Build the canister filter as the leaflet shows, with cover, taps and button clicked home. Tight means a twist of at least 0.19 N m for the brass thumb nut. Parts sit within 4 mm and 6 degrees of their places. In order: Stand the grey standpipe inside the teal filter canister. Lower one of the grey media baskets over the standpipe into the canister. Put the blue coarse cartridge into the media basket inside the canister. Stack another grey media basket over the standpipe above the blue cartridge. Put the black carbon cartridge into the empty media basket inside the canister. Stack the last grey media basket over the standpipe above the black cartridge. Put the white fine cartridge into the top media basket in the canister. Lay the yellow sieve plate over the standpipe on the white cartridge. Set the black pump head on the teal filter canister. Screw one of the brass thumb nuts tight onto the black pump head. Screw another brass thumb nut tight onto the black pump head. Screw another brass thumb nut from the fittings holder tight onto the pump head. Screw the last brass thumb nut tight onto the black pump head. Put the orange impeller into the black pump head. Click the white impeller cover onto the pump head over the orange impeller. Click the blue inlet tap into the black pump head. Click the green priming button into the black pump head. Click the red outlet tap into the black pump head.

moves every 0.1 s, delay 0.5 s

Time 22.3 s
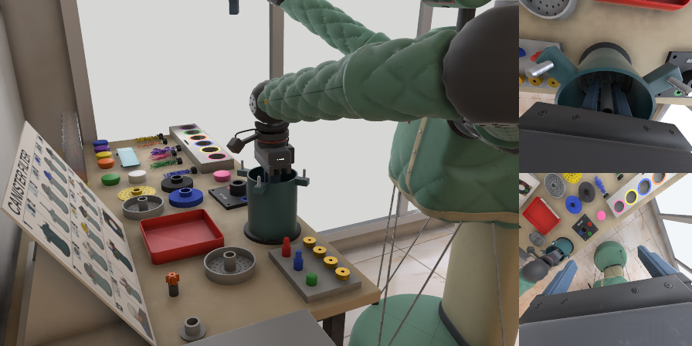C522 R484509545500600500497500600110e519491660 L506603466501600500472500596022e562516358

hold
hold
L501487501
L501475501
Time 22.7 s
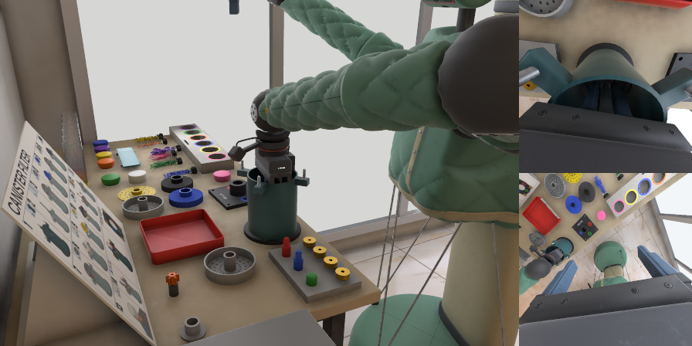C522 R484509545500600500497500600110e519491660 L506608466500600501472499596022e561518358

L501464501e505486503
L501458500e508483502
L500454501e507483503
L498455502500500499515e504485504
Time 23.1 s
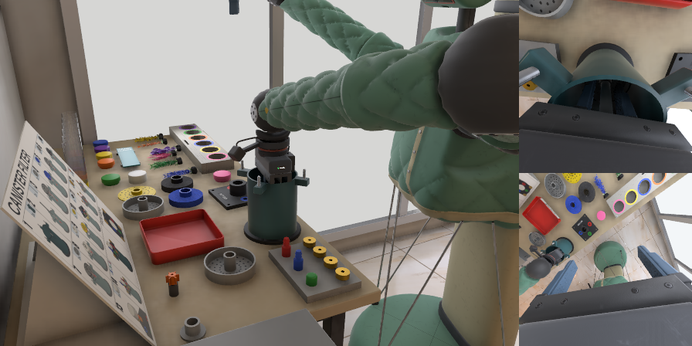C522 R484509545500600500497500600110e519491660 L506608466500600501472499596033e561518358

L491461507500499499500
L483468514
L471480523499499500500
L461490531499499501500e458485535
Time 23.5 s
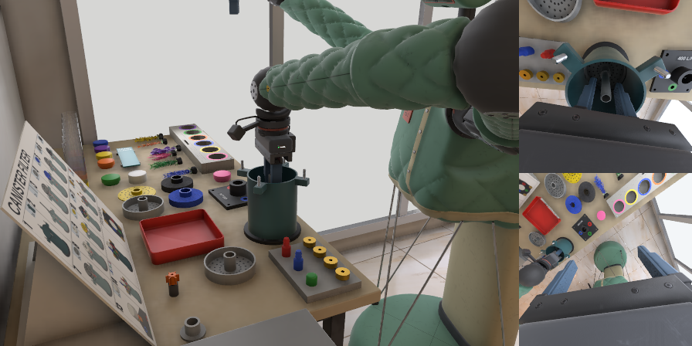C522 R484509545500600500497500600110e519491660 L506597466500600501472499596033e565512358

L454499536500498500500e452489540
L452504537500498500500e451495542
L453507536500498501500e453500542
L452509536500498501500e454503543
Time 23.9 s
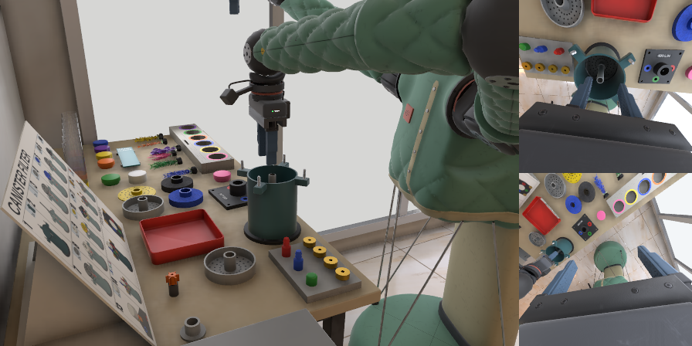C522 R484509545500600500497500600110e519491660 L502578469500600501471499596048e565505361

L454513535500498501500e456508543
L456521534500498501500e458513542
L461531529501498501500e461519538
L466539525501498501500e464524533
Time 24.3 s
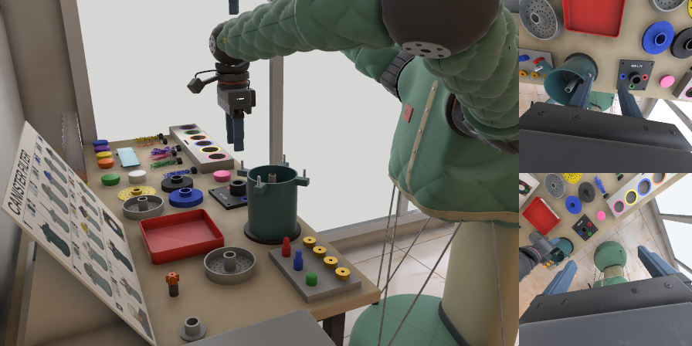C522 R484509545500600500497500600110e519491660 L483577483501600500469500595048e547500376

L476547517500498501500e470528525
L486550510e476529518
L495539503e484525510
L499526499e490518505
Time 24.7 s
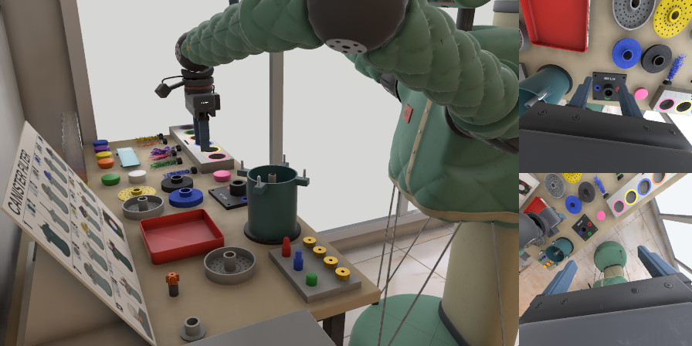C522 R484509545500600500497500600110e520491660 L465582496501600500467501594048e530501394

L501513499
hold
hold
hold
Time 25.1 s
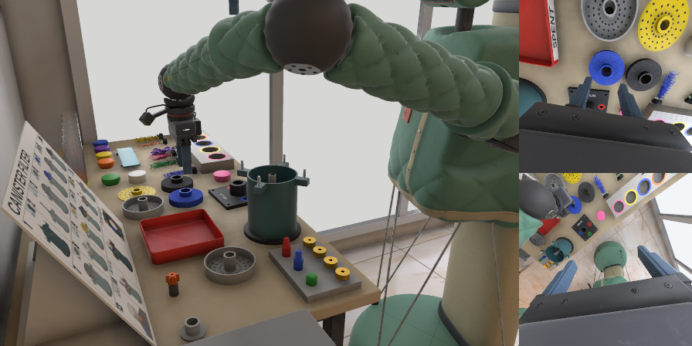C522 R484509546500600500497500600110e520491661 L452599506501600500464501593048e518510405

hold
hold
L501499498
L501499497
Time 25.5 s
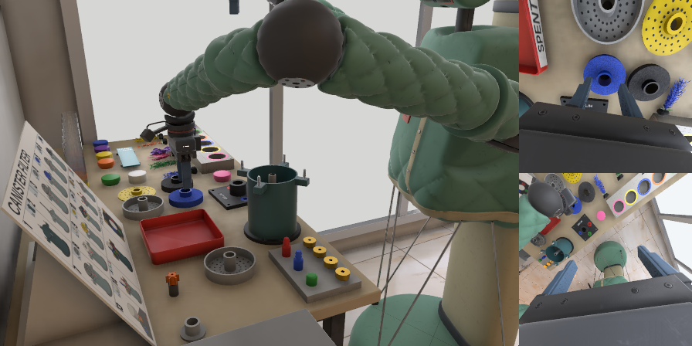C522 R484509546500600500497500600110e520491661 L452609506500600500464500593048e516513405

hold
hold
hold
L501504499
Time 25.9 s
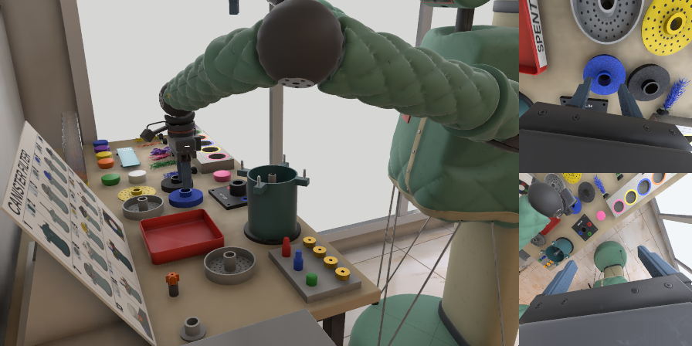C522 R484509546500600500497500600110e520491661 L451610506500600500464500593048e516513405

L501510498
L501512498
L501509498
L501504499
L502501499
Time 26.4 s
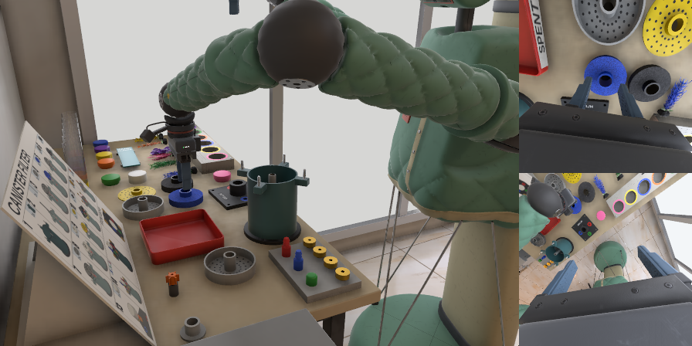C522 R484509546500600500497500600110e520491661 L451610506500600500464500593048e517513405

hold
L501499499500499500478
hold
hold
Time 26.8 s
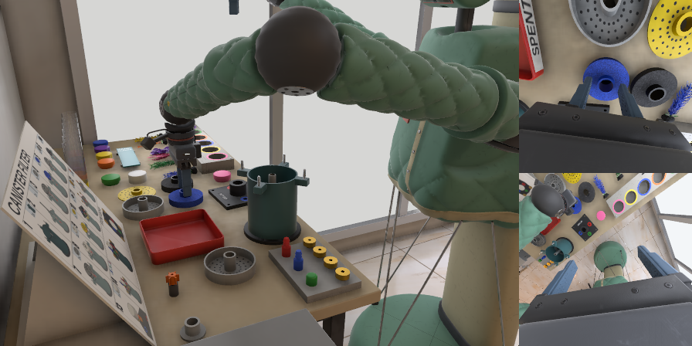C522 R484509546500600500497500600110e520491661 L451614505500600500464500593048e516516405

hold
hold
hold
hold
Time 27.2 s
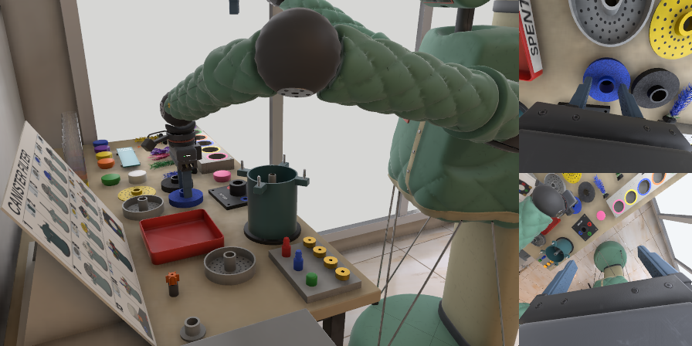C522 R484509546500600500497500600110e520491661 L452615505500600500463500593048e516516405

hold
L502486499
L503472498e504491499
L506456496e509483496
L511446493e514479491
L519443487e519478485
L526446481e524480479
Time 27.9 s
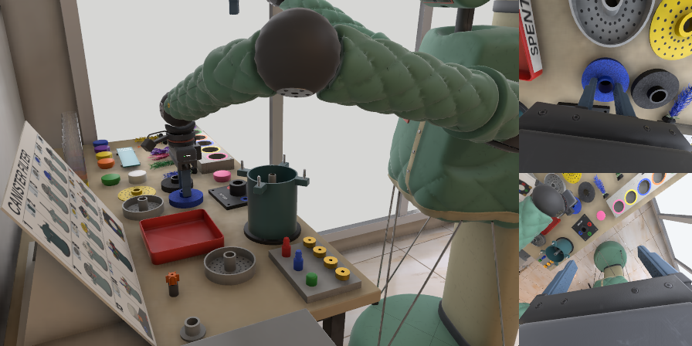C522 R484509546500600500497500600110e520491661 L452615505500600500463500593031e516517405

L533450475e529482473
L538458471e532486470
L543464468e535490466
L547471466e537495464
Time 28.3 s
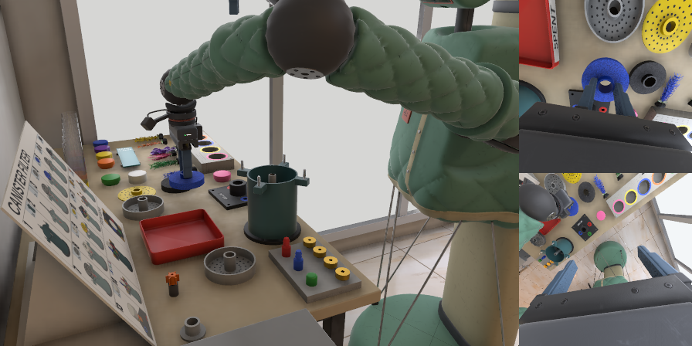C522 R484509546500600500497500600110e520491661 L454599504500600500463500593031e521508402

L549474464e540498463
L550479464e541502464
L550485464e542507464
L547492467e539512466
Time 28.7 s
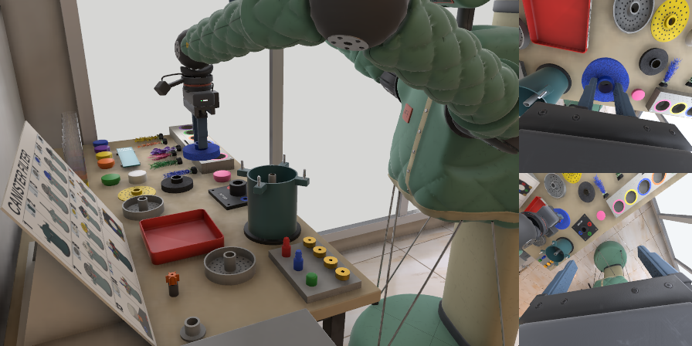C522 R484509546500600500497500600110e520491661 L467578494499600500463500593031e535498390

L540506472e531516472
L530519479e519519479
L519533487e506520487
L510539494e496519493
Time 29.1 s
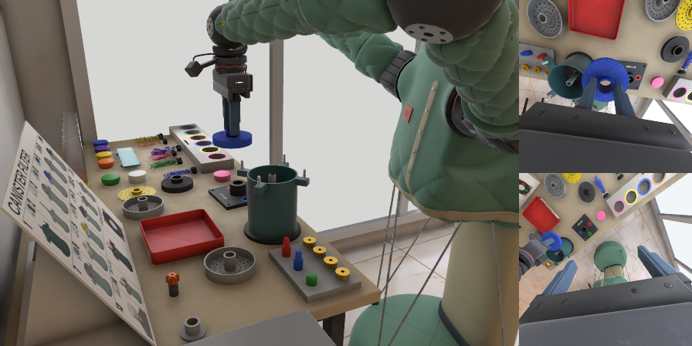C522 R484509545500600500497500600110e519491661 L487567479499600500463500593031e554496373

L504539499e490516498
L501536500e488515500
L501534501e487514501
L501534501e486514502
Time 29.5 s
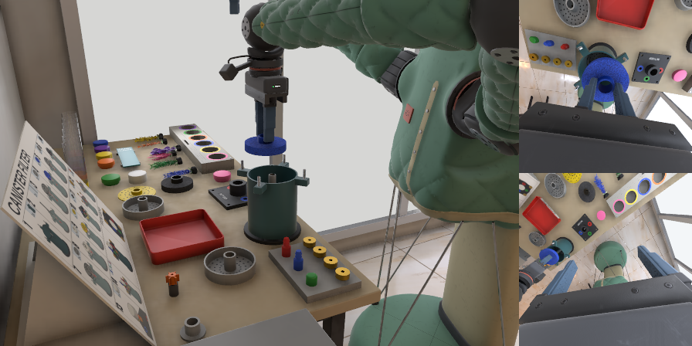C522 R484509545500600500497500600110e519491660 L503569467499600500463500593031e569502360

L501530501
L501523501
L501513501
hold
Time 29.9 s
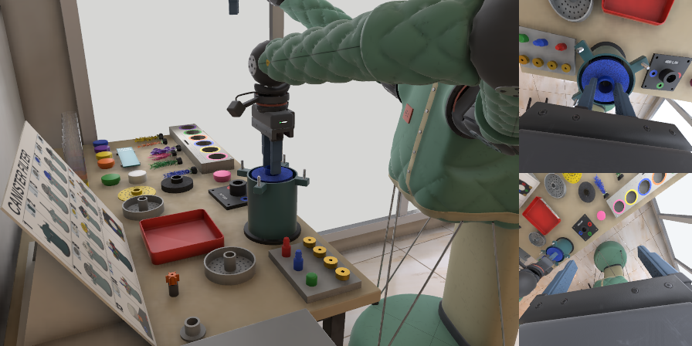C522 R484509545500600500497500600110e519491660 L506585466500600500463500593031e567509358

hold
hold
hold
hold
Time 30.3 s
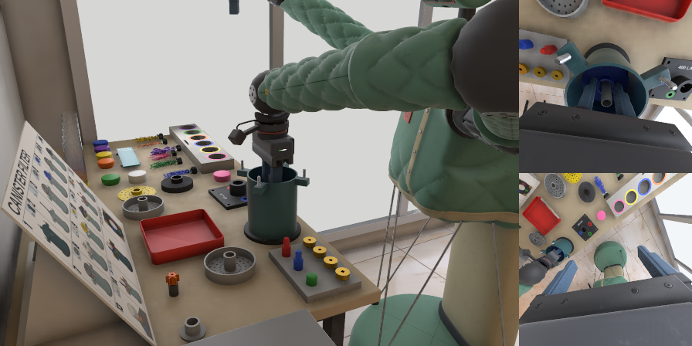C522 R484509545500600500497500600110e519491660 L506599466500600500463500593031e564514358

L500498501
L500498502
hold
hold
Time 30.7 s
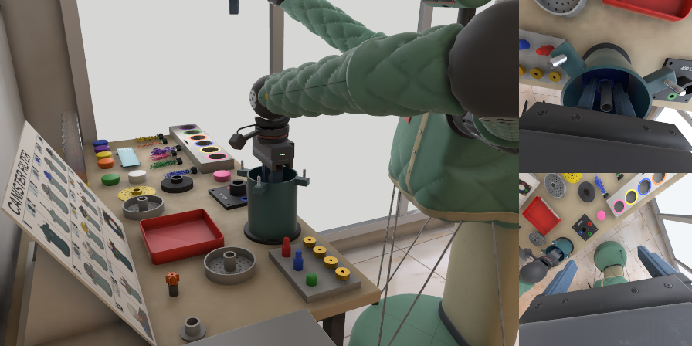C522 R484509545500600500497500600110e519491660 L506601466500600500463500593031e563514358

hold
L501499501
L501500501
L501502501
L501503500
L501504500
L501505501
L501505501
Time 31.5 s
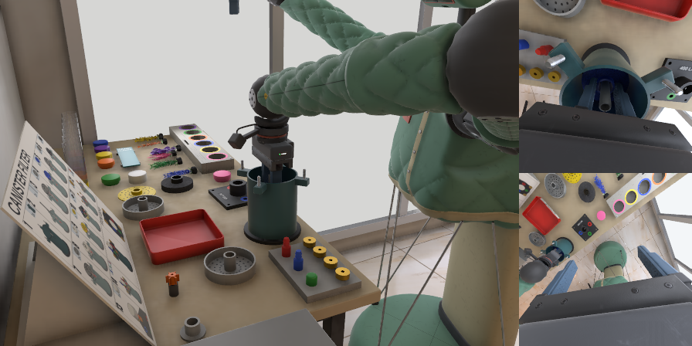C522 R484509545500600500497500600110e519491660 L505601466500600500463500593031e563514358

L501504501
L501504501
L501504501
L501504500
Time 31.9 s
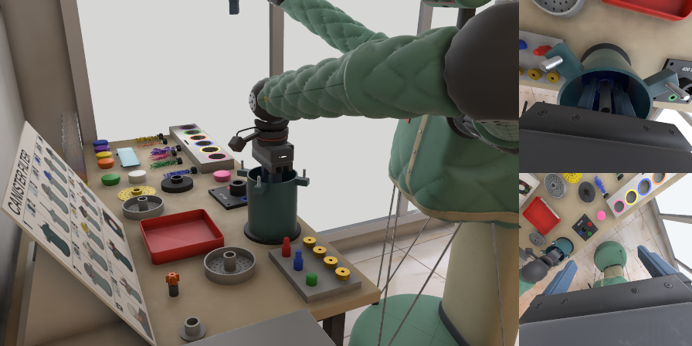C522 R484509545500600500497500600110e519491660 L505602466500600500463500593031e562515358

L501504500
L501504501e494500504
hold
L500499501500500500511
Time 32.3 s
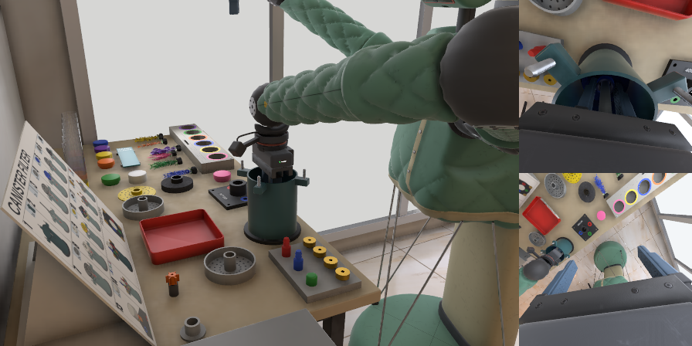C522 R484509545500600500497500600110e519491660 L505605466500600500463500593031e561516358

hold
L501499500
hold
hold
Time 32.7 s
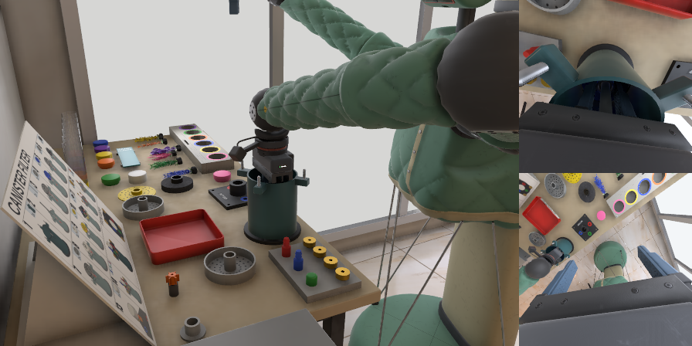C522 R484509545500600500497500600110e519491660 L506607466500600500463500593031e561517358

hold
L501486501
L501472501
L501460501
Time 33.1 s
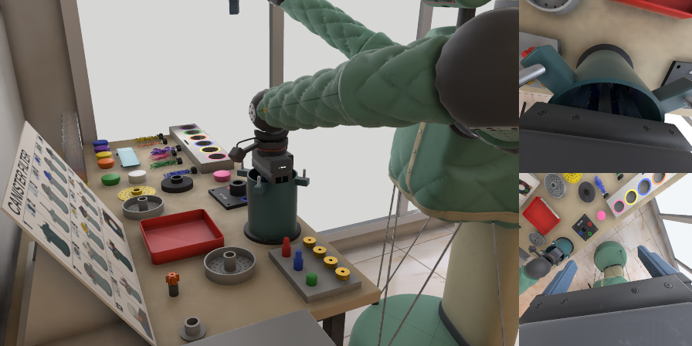C522 R484509545500600500497500600110e519491660 L505608466500600500463500593042e561516359

L501455501e508483502
L500449500e510480503
L498449497499501500497e510483501
L494455488e512491497
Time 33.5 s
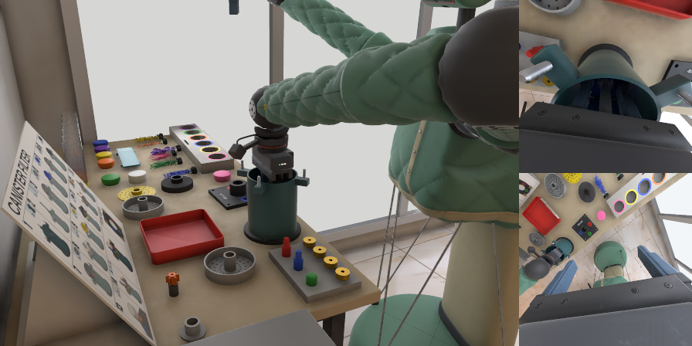C522 R484509545500600500497500600110e519491660 L505606466500600500463500593042e561516358

L489466478500502500500e514499493
L482481465e515510488
L475496454500502500500e515517485
L473511448500503500500e512522486
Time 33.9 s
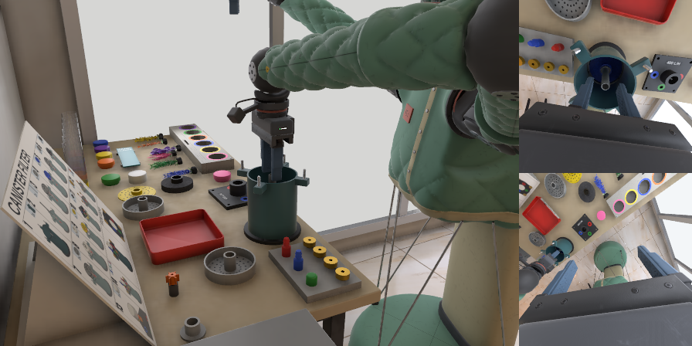C522 R484509545500600500497500600110e519491660 L505588466500600500463500593042e567509358

L473523449e509524487
L477536456499502501500e504525490
L481547465499503501500e499525493
L487554477499503500500e493523496
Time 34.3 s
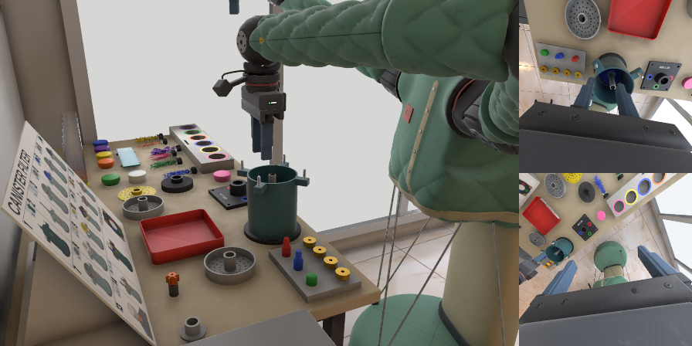C522 R484509545500600500497500600110e519491660 L499573454500600500466500594039e574508355

L493554487500502500500e490520498
L498543495e490515500
L500530499e491510501
L501513501
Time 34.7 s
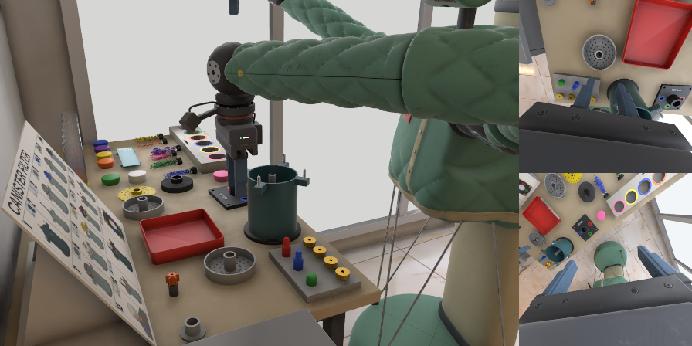C522 R484509545500600500497500600110e519491661 L488585434500600500469500595039e580518348

L501504501
hold
hold
L501506501
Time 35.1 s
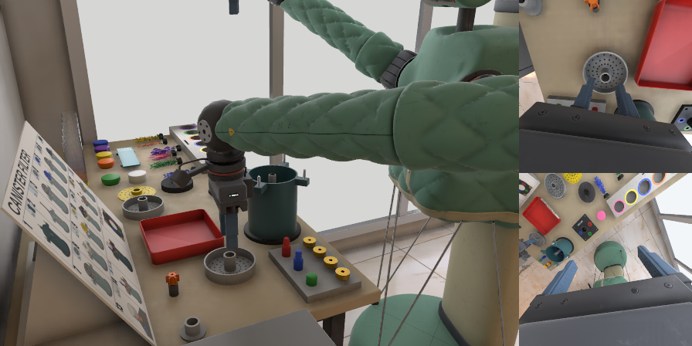C522 R484509545500600500497500600110e519491661 L485606428500600501472499596039e579526346

L501513501
L501516501
L501514501
L501508501
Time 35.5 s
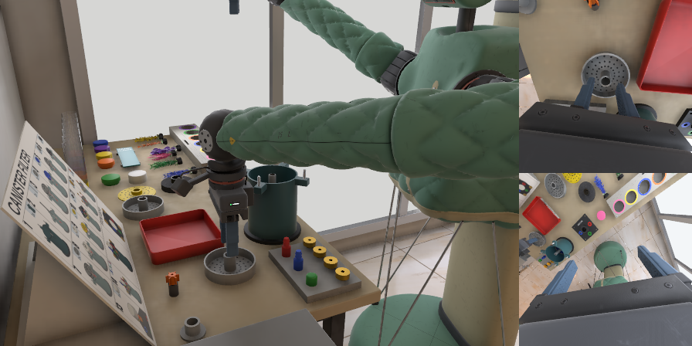C522 R484509545500600500497500600110e520491661 L485609428500600501472499596039e579527346

hold
hold
L501498501500500500478
hold
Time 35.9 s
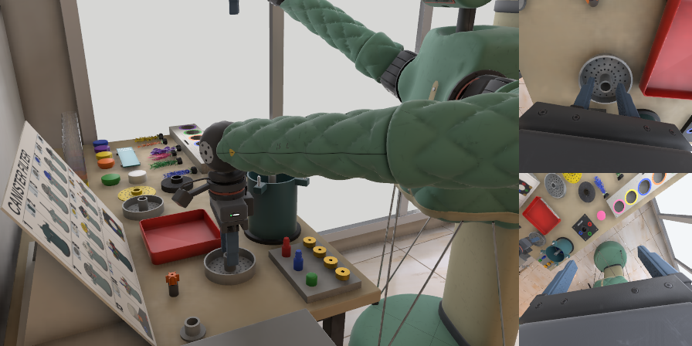C522 R484509545500600500497500600110e519491661 L485615428500600501472499596039e578529346

hold
hold
hold
hold
hold
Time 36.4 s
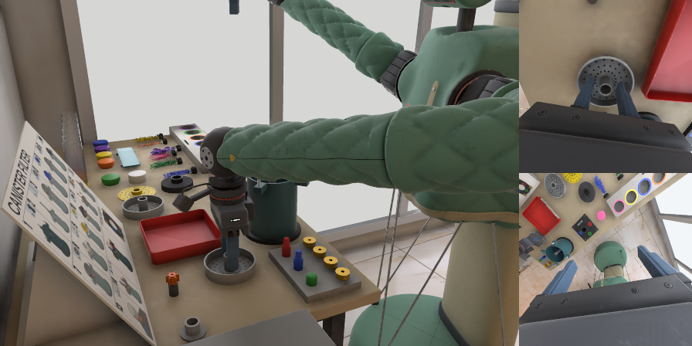C522 R484509545500600500497500600110e520491661 L485616428500600501472499596039e577530346

hold
L501486501
L501473501e499490503
L501458502e501485503
L502448503e502484503
L503441504e502482504
L503437505e502480505
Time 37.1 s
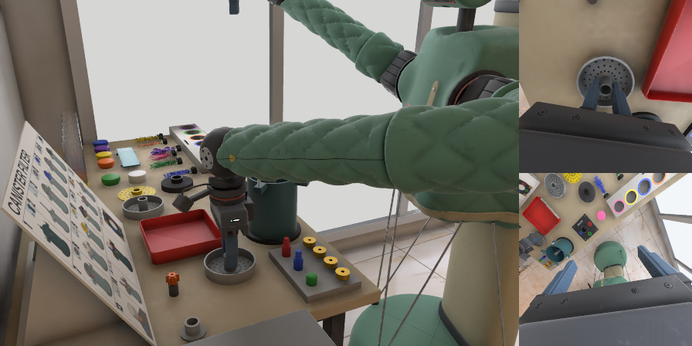C522 R484509545500600500497500600110e519491661 L485616428500600501472500596022e577530346

L504439507e500480506
L506438510e498478508
L509439514e497477509
L511442519e495477510
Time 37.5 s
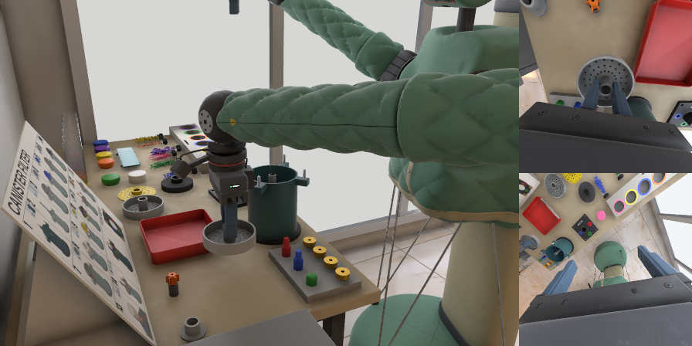C522 R484509545500600500497500600110e520491661 L485598429500600501472499596022e580525346

L514447526e492477512
L518455533e490477513
L522471540e488479514
L525485546e485480515
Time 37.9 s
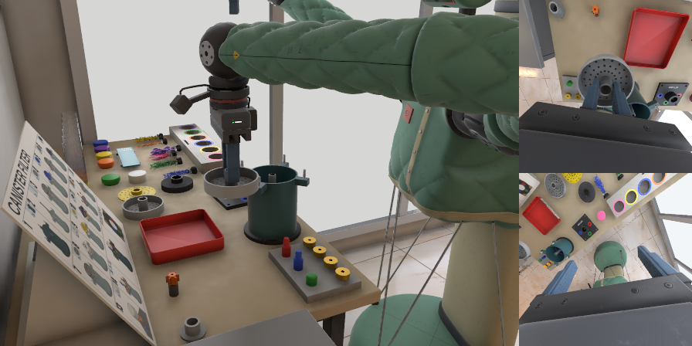C522 R484509545500600500497500600110e519491661 L487572432500600501472499596022e583516348

L525503545e483487514
L522517540e482493512
L518535532e480501509
L513547522e480509505
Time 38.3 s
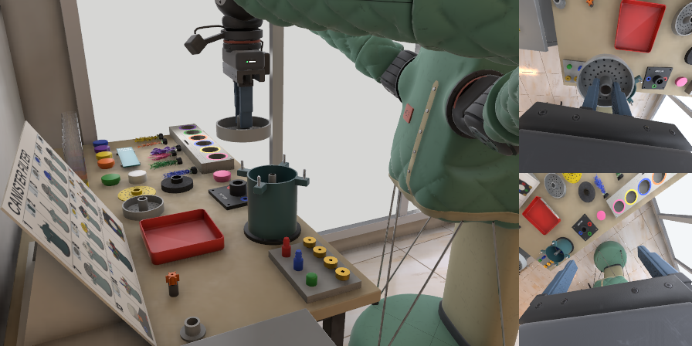C522 R484509545500600500497500600110e519491661 L492553441500600500472500596022e582506352

L508551513e481515502
L504549507e482517501
L502539503e486514500
L502526502
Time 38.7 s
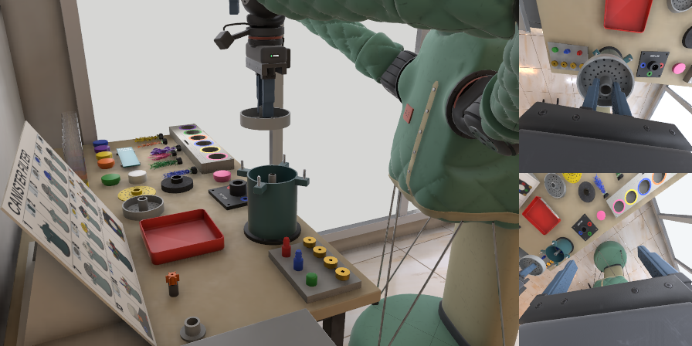C522 R484509545500600500497500600110e519491660 L502553459500600500472500596022e577500357

L502512501
hold
hold
hold
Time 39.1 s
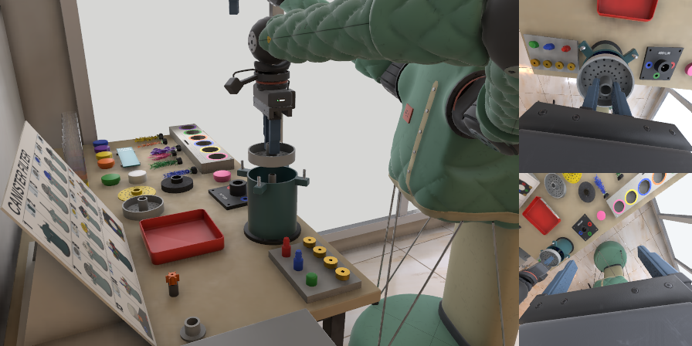C522 R484509545500600500497500600110e519491660 L506574466500600500472500596022e570504358

hold
L500499501
L500501501
L500503501
L501504501
